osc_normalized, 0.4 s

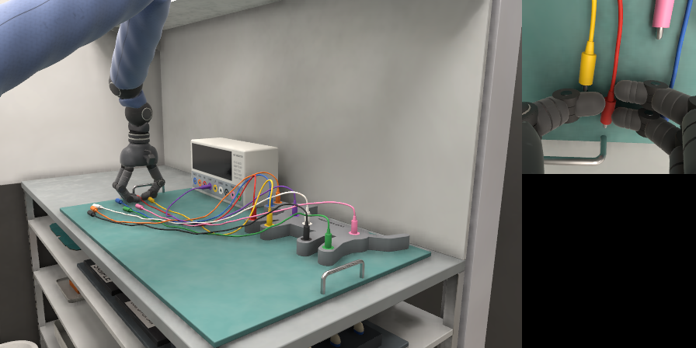R 729 59 905, 1 8 -100, -97 23 1, 7, tips 0 -15 159, 15 14 159, -15 14 160. Base. Camera -10 -1005 1230, 76 61 -19, 63 -78 0

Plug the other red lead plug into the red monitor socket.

[0.000, 0.000, 0.000, 0.000, 0.000, 0.000, 0.90, 0.000, -0.013, 0.001, 0.000, -0.032, 0.003, 0.000, 0.012, 0.001, 0.000, 0.000, 0.000]
